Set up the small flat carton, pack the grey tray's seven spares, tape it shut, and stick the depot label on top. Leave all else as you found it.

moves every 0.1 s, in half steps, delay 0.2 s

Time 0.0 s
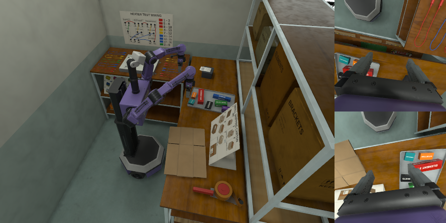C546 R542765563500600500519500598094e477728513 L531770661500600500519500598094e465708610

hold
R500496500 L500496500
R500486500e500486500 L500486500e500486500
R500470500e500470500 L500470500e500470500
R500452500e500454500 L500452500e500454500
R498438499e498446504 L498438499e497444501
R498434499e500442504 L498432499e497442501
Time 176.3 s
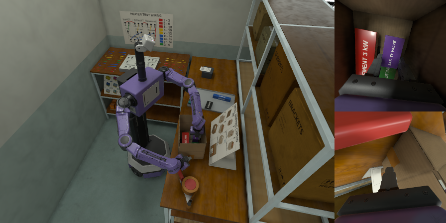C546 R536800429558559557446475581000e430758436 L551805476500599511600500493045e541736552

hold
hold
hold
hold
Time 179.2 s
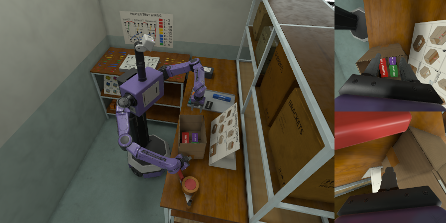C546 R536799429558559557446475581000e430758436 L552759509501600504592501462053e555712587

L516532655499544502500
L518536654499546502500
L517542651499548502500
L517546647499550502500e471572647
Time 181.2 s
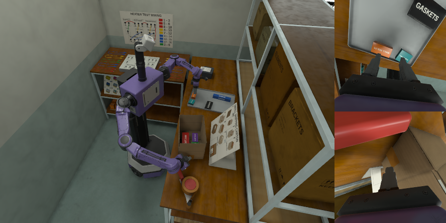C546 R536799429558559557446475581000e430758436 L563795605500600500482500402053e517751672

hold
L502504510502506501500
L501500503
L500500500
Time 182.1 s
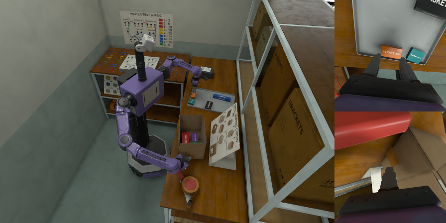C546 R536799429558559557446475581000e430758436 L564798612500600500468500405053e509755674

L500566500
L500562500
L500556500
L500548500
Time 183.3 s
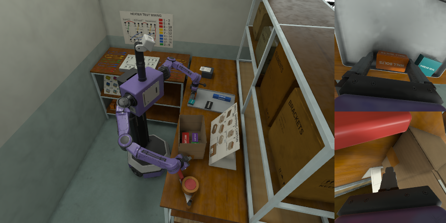C546 R536799429558559557446475581000e430758436 L564816612500600500466500406092e507758674

L500500500
hold
L500498500
L500488500
L500472500500500500504
L500446500
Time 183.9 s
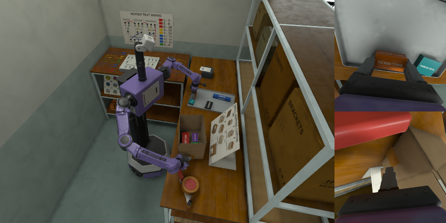C546 R536799429558559557446475581000e430758436 L564816612500600500466500406074e507758674

L497422497
L493404482500496504500
L487398459503494508500
L480402426503492512500
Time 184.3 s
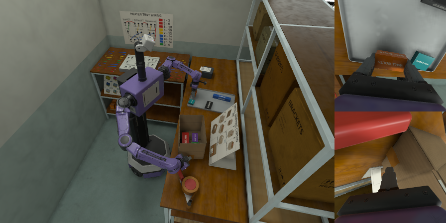C546 R536799429558559557446475581000e430758436 L564808612500600500467500406074e507757674

L474410399503492512500
L468418377502492512500
L467424366502492510500
L463430360501492507500
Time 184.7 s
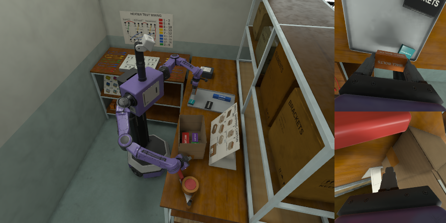C546 R536799429558559557446475581000e430758436 L561793601495600501471500404074e517750672

L463436360501492507500
L462440357500492504500
L462442357500492504500
L463442355
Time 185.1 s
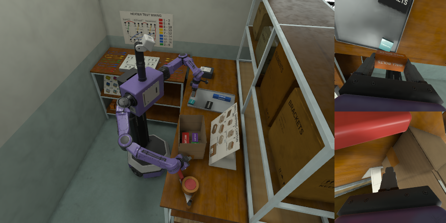C546 R536799429558559557446475581000e430758436 L556782580491600502475500403074e537742661

L463444355501494503500
L462446353499494502500e568446357
L462448353499494502500
L462448351498494499500
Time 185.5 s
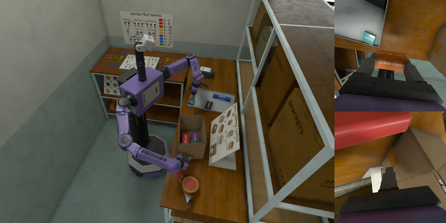C546 R536799429558559557446475581000e430758436 L551774559489599503478501402074e553733642

L462450353498494499500
L462452351499494497500
L462454351499492497500e497452351
L462456351497492497500e486460350
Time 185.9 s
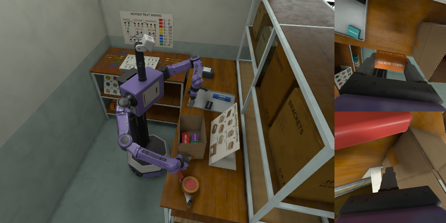C546 R536799429558559557446475581000e430758436 L545766536489599503481501402074e560724620

L462458351497492497500e474464354
L463460349496492494500e461466354
L465466350497492492500e449470356
L464476347498492490500e438480357
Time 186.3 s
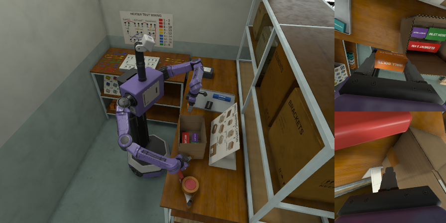C546 R536799429558559557446475581000e430758436 L540759513490599503485501401074e559717597

L464490351497490488500e430490360
L472516374495490487500
L480544406495490487500
L489576445496492489500
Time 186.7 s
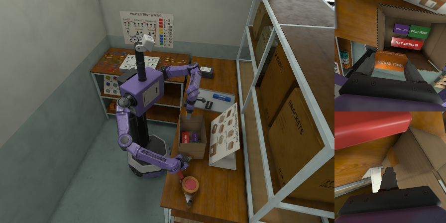C546 R536799429558559557446475581000e430758436 L535756490495600502489502401074e551713574

L496598474
L501612492e518556493
L501618498e522562499
L500620500e521568496
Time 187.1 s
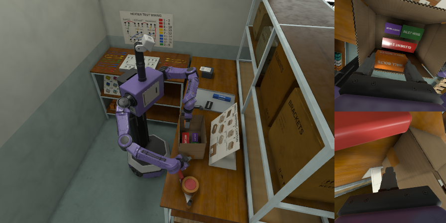C546 R536799429558559557446475581000e430758436 L533767481500600501493501400074e546717563

L500620500
L499618502
L499616502
L499602502
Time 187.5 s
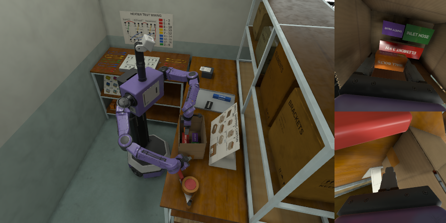C546 R536799429558559557446475581000e430758436 L533786481500600501493501400074e549727563

L499584502e504548495
L500560500
L500542500
L500524500
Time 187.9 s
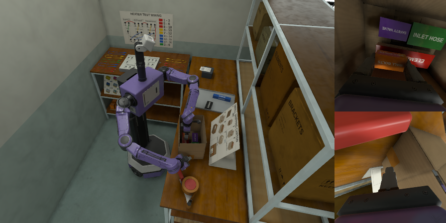C546 R536799429558559557446475581000e430758436 L533802481500600501493501400074e550735562

hold
L499504502
hold
hold
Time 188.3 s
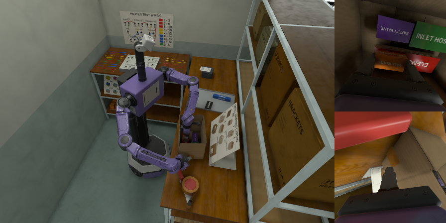C546 R536799429558559557446475581000e430758436 L533806481500600500493500400074e550738562

hold
L500500500500500500510
L500500500500500500508
hold
hold
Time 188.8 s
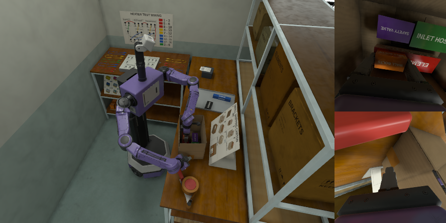C546 R536799429558559557446475581000e430758436 L533806481500600500493500400084e550738562

L500490500
L500470500
L500442500
L499414502
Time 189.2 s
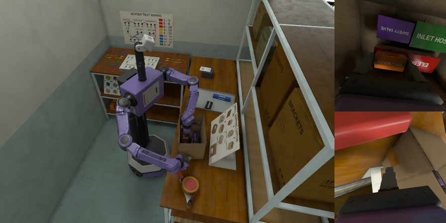C546 R536799429558559557446475581000e430758436 L533806481500600500493500400082e550738562

L499396502e497448507
L500386500e493446506
L500382500e489446504
L500380500e486442503
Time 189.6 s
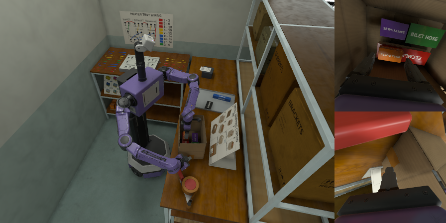C546 R536799429558559557446475581000e430758436 L533793481500600500493500400082e550732563

L498380499e482442501
L498380499
L503386508499494502500
L513392521498484504500
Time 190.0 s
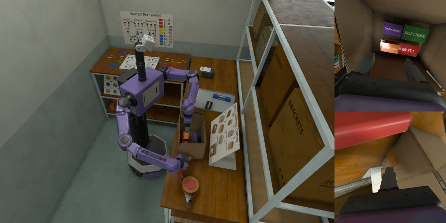C546 R536799429558559557446475581000e430758436 L533775481500600500493500400082e548723563

L528412545497472507500
L552438577496464509500e537468586
L568470604496460509500e554486613
L579496619496462509500e560504628
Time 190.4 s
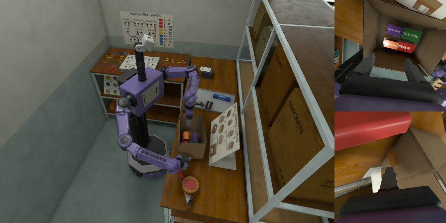C546 R536799429558559557446475581000e430758436 L535758484498600499502499400082e546714566

L583514625496462509500e555514635
L581528625499464508500e545522637
L579536624499464508500e535528635
L579544624499466506500e526534631
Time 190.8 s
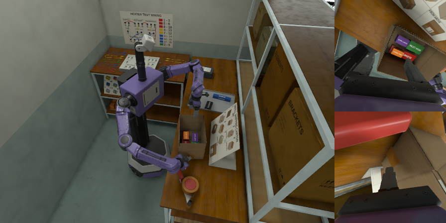C546 R536799429558559557446475581000e430758436 L547757502494600495523496403082e555713585

L577550623499464506500e518540630
L577554623499464506500e509544626
L576560620499464506500e499546622
L575566618499462506500e492552619
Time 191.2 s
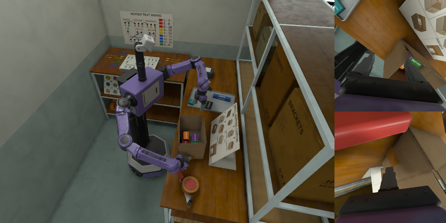C546 R536799429558559557446475581000e430758436 L559763520492599492541496409082e560718606

L574570617499462506500
L571574614499460506500
L569576613499460506500
L570578611498460506500
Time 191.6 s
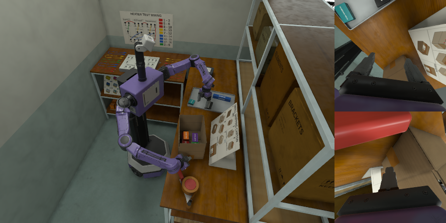C546 R536799429558559557446475581000e430758436 L571773539490599489558497419082e559725624

L568580610498458504500
L568582610498456504500
L568580610498454504500
L569576608498454506500
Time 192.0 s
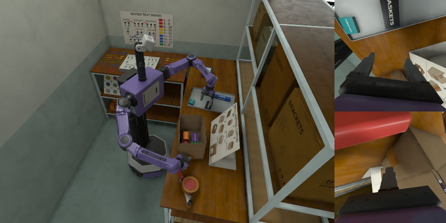C546 R536799429558559557446475581000e430758436 L581785556490598486575498434082e555733639

L562566599498458506500
L550550581498466504500
L535532555499478502500
L520516530
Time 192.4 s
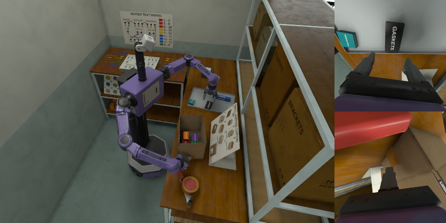C546 R536799429558559557446475581000e430758436 L591797572491598482588500453082e548738649

hold
hold
hold
hold
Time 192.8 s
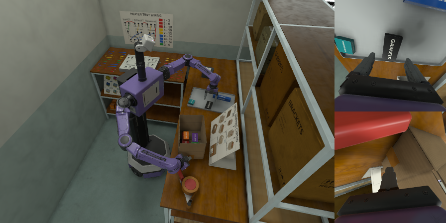C546 R536799429558559557446475581000e430758436 L595799577491598481592500460082e546740652

L500526500500498500495
L498552499
L498568499
L500568500
L500562500
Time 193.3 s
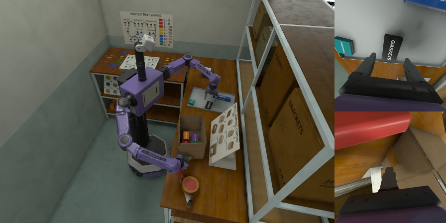C546 R536799429558559557446475581000e430758436 L595802577492598481592500460077e546740652

L499554502
L499538502
hold
hold
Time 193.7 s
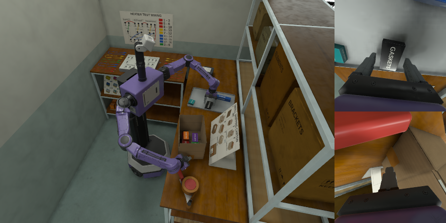C546 R536799429558559557446475581000e430758436 L595813577491598481592500461077e547741651

hold
L498500499
hold
L498500499500500500471
L500500500
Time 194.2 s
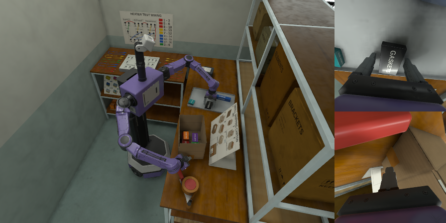C546 R536799429558559557446475581000e430758436 L595815577492598481592500461077e547742651

hold
hold
L500498500
L500488500
L500474500
